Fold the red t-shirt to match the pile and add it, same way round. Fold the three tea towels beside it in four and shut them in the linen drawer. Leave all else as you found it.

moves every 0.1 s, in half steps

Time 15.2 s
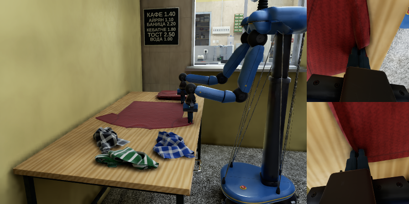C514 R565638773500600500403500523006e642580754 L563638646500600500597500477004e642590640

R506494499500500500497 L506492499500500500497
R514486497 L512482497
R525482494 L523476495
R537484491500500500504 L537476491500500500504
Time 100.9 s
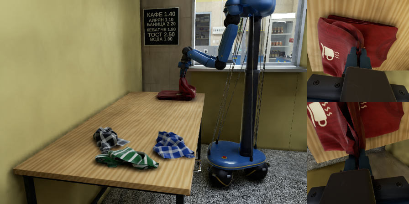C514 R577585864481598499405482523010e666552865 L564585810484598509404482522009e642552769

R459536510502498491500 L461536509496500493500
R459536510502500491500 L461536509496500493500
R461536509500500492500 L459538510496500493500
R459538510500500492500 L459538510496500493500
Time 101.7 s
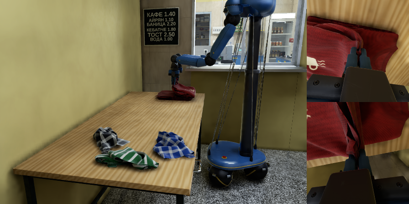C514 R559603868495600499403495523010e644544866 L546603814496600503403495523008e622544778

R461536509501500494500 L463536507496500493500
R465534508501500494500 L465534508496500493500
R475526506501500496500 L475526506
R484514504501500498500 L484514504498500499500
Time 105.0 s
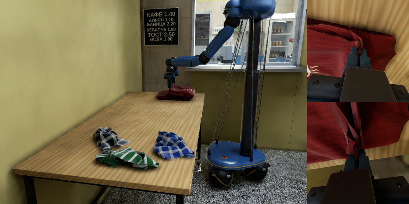C514 R551610870500600500403500523010e631540867 L539610816500600500403500523008e611540783

R500496500e504532499 L500496500e502532500
Re504538499 Le502536500
Re502540500 Le500538500
Re500540500 Le500538500
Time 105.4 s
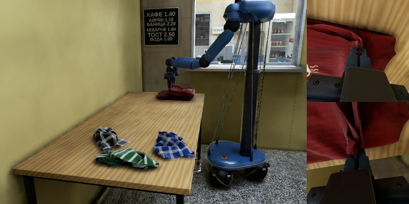C514 R552610870500600500403500523010e632548867 L539610816500600500403500523008e611548783

Re500540500 Le498538500
Re498540500 Le498538500
Re498538500 Le496538501
Re496538501 Le496536501
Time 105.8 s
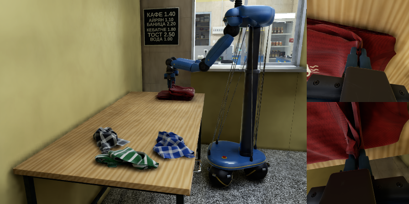C514 R552610870500600500403500523010e632557867 L539610816500600500403500523008e611557783

Re496536501 Le494536501
Re494536501 Le494536501
Re494536499 Le493536504
Re492536500 Le493534504
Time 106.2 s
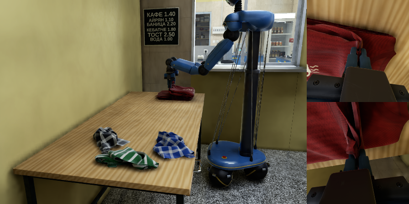C514 R552610870500600500403500523010e630565867 L539610816500600500403500523008e610565783

Re492530500 L500500500e493530504
R500500500e494524499 Le493524504
Re496520501 Le494520501
Re496516501 Le496516501
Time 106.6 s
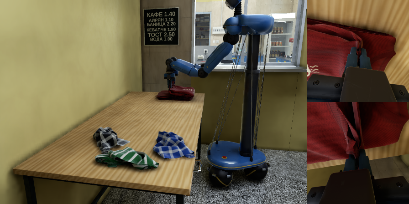C514 R551610870500600500403500523010e629571867 L539610816500600500403500523008e609571784

L501502498
Re498508500 Le498508500
hold
hold
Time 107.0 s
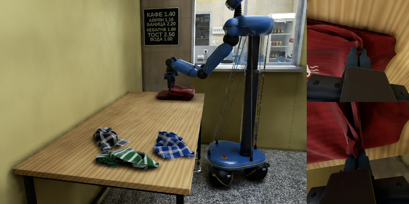C514 R552610870500600500403500523010e629573867 L539610816500600500403500523008e609573784

hold
hold
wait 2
R496504501 L496502501500500498500
R490508502 L492506502
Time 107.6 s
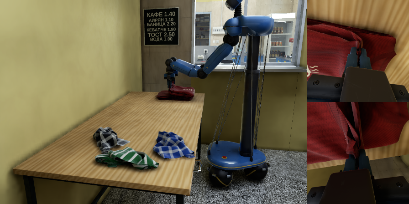C514 R551610870500600500403500523010e628573867 L538610816501600500403501523008e608573784

R485510506500500498500 L484510504500500498500
R479514507499500496500 L477516506500500498500
R475518506499500496500 L473518507499500496500
R473520507499500496500 L473518507
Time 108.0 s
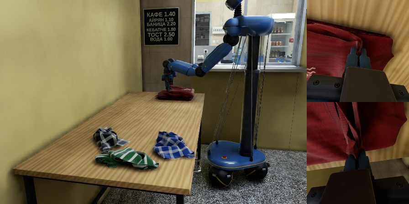C514 R546614871503600499403503523010e624569868 L533614817503600499403503523008e604569785

R473520507 L475518506499500496500
R475518506500500498500 L475520506
R475518506 L473520507500498498500
R473520507501500498500 L474520504
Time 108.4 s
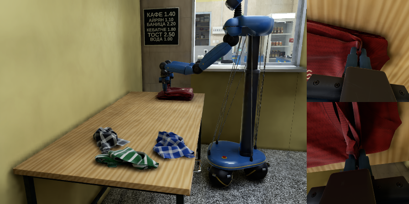C514 R540618872505600498403505523010e618563869 L527619819506600499403506523008e598563787

R475522506 L474520504
R475520506 L475520506
R475520506 L475520506
R477520506 L476520504
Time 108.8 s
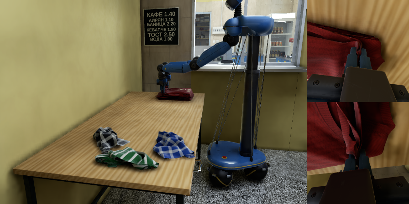C514 R535623874506600499403506523010e611554869 L522623820506600499403506523009e592555789

R482516504 L482514502
R489510505 L488510503
L492508502
hold
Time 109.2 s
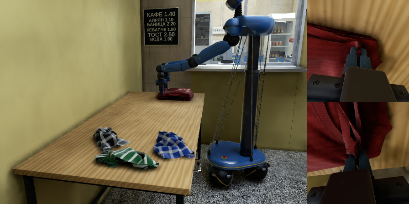C514 R533624874506600498403506523010e607548870 L521624820506600499403506523009e589549791

hold
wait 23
R496506501500498502525 L496506501500500502527
R496504501 L494504501
R497502503500500502500
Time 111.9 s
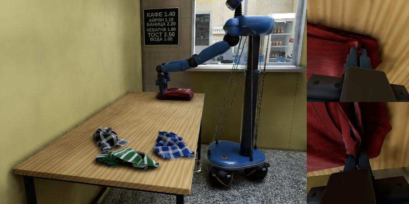C514 R533624874505600498403505523010e607548870 L520624821506600499403506523009e588549791

R497502503 L496502499
R499500502 L498498500499500502500
R500496500500500502500
R502494500 L502494500500502502500
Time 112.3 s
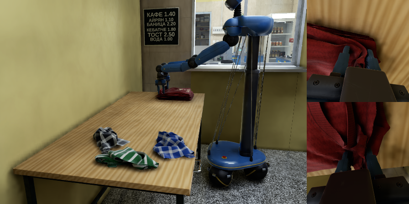C514 R532624875504600498403504523035e608550870 L519624821505600498403505523036e589550791

R500494500500500502500 L500494500
R498498500501500504500 L498498500500500502500
R494500501 L494498501501500504500
R488500503501500504500 L488500503501500506500
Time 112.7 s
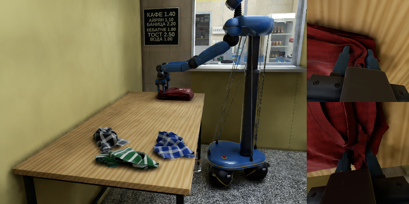C514 R532624875502600499403502523035e609551870 L519624821503600499403503523036e590551790

R482496504501500506500 L482498504501500506500
R481498505501500506500 L479498505501500506500
R477498506502500508500 L479498505502500508500
R476498504502500510500 L479498505502500510500
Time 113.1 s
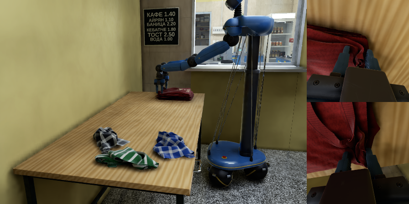C514 R527623876497600500403498523035e606547870 L515623822498600500403498523036e588548791

R478500503502500510500 L479500505502500510500
R477500506503500512500 L477500506503500512500
R477498506503500512500 L475498506503500512500
R477500506503500512500 L475500506503500512500
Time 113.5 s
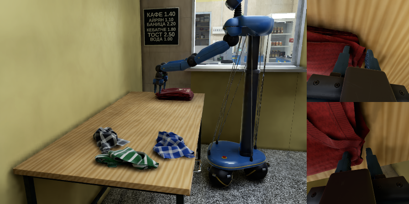C514 R522623877489599502403489523035e606545870 L510623823490599502403490523036e587546791

R475500506503500512500 L475498506503500512500
R477500506503500512500 L479500505503500512500
R477496506503500512500 L477498506503500512500
R479494505503500512500 L479494505503500512500
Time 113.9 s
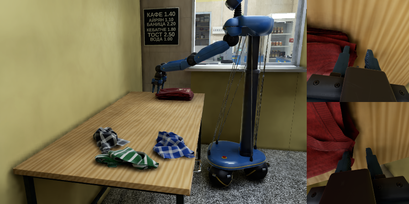C514 R517623878481598504405481523035e605544870 L504623824481598504405481523036e586545792

R479486505503500512500 L479486505503500512500
R482478504502500510500 L482478504502500510500
R482470504502500510500 L484472504502500510500
R488476503502500508500 L488476503
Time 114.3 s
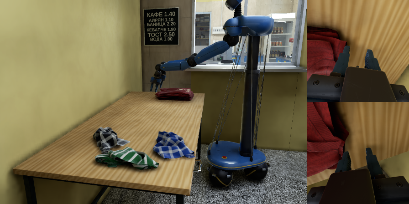C514 R512619879473596506406472522035e606547870 L500619825474596506406473522036e588548791

R494486501 L492486502501500504500
R496494501500500502500 L496492501
hold
hold
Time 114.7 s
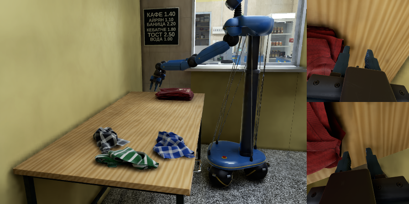C514 R511617879471596506407470522035e607548870 L499617826472596507407471522036e588548791

R502498500
hold
hold
R509494504498506500500 L506492492498504500500
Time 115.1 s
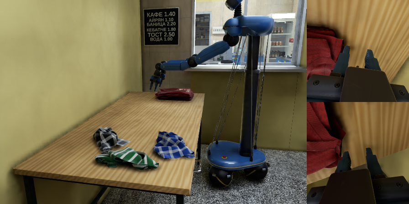C514 R511617879471596506407470522035e607548870 L499617826472596507407471522036e588548791

R521484509496512501500 L514484482496510501500
R537472516494518501500 L526472471495520503500
R552462518493526504500 L536460463493526504500
R563460522491530504500 L547458454491530504500
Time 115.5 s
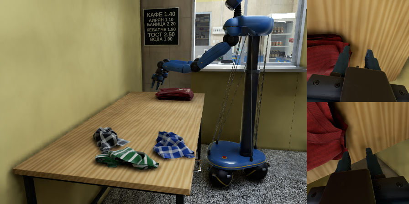C514 R519611883470595506412470536035e616560871 L504611820471595507411471536036e595560786

R565462523490532502500 L550462451491534504500
R566474525490534502500 L550474449490534502500
R565484523488534503500 L548484450488534503500
R567490523488534503500 L548490452488534503500
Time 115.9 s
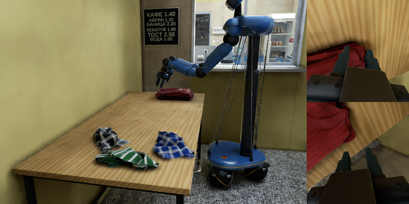C514 R533605888469595506424471559035e627572873 L515605809469595507425471559036e605572779

R567492523489534505500 L550492451488534503500
R567492523489534505500 L552492451489534505500
R569492523488534503500 L552492451487532505500
R569494521488534503500 L552492451486532503500
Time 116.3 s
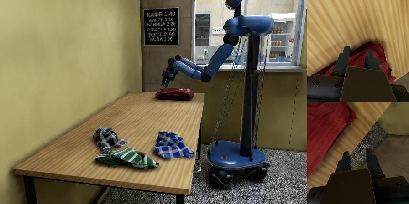C514 R548603893467594506444475579035e639580874 L526603798468594507443475579036e615580773

R567494521488534503500 L552492451488534503500
R567494521488532503500 L550494451488534503500
R569496521489532505500 L552496453488532503500
R569496521489532505500 L554496452489532505500
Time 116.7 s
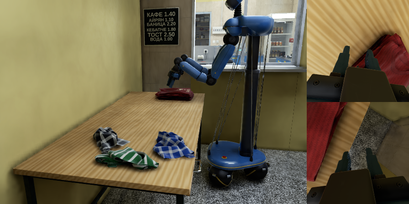C514 R564602897466594507466481592035e651586875 L537602787467594507466481592036e625586768

R571496520488534503500 L554496452489534505500
R571496520488534503500 L554496452488534503500
R570498518488532503500 L552496451488532503500
R570498518489532505500 L554498450489532505500
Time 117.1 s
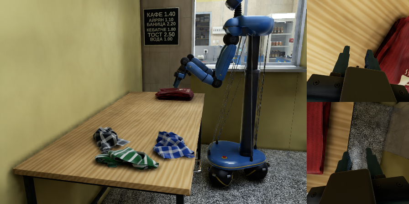C514 R579601902465593507491489599035e663590874 L549601776465593508492489599036e636590763

R570498518489534505500 L555498454489532505500
R570500516488532503500 L555498454488532503500
R565500515490530502500 L551498457488530503500
R548500511492522502500 L540500468490524502500
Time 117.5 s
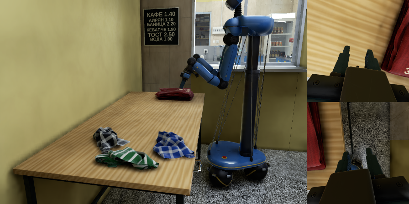C514 R595601905463593508516498599035e674592871 L561600766464593509516497599036e647592760

R530500507496514501500 L524500480494514501500
R515500505498508500500 L512500489498506500500
hold
hold
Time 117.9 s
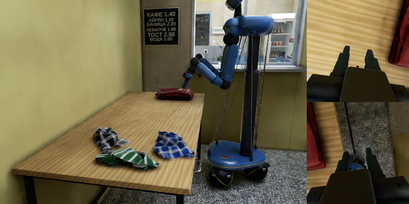C514 R599601906463592508523501597035e677593869 L565600763464593509523500597036e651593760

hold
R500500500 B500503500
L500500500 B499507500
B499513500
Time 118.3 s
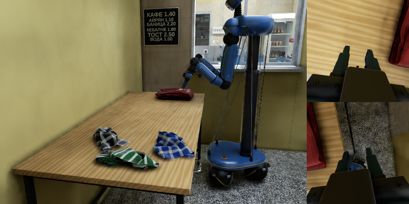C514 R599601905463593508523501597035e677593868 L565600762464593508523500597036e650593758

B499518500
B499524500
B498529500
B498534500
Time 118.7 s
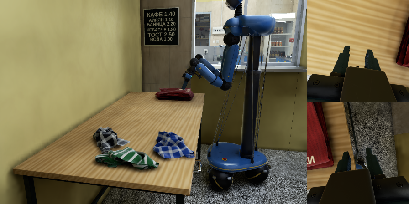C514 R597601895463593508523501597035e675593858 L563600752464593508523500597036e649593749

B498537500
B498541500
B497545500
B497549500
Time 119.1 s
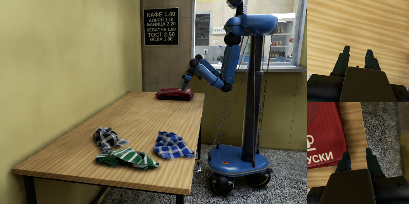C514 R593601877463593508523501597035e672593840 L560600734464593509523500597036e645593731

B497552500
B497555500
B497557500
B496558500
